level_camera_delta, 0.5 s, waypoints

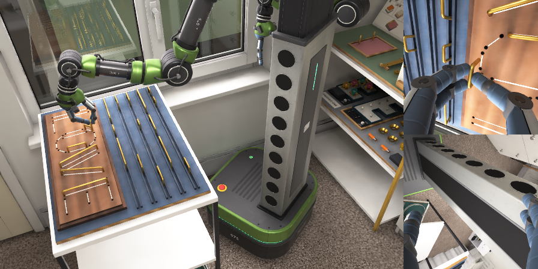R 265 844 1434, 34 71 -61, 72 -62 -32, 126, tips 0 -75 146, 12 74 147, -12 74 147. L -454 867 1075, 29 95 12, -89 31 -34, 1, tips 0 9 145, 12 -9 147, -12 -10 147. Base. Camera 1754, -3 67 75, 100 5 0

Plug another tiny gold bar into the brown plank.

R500500500500500500500 L500509499499498498499t500490495i500510496m500508497 B500500500
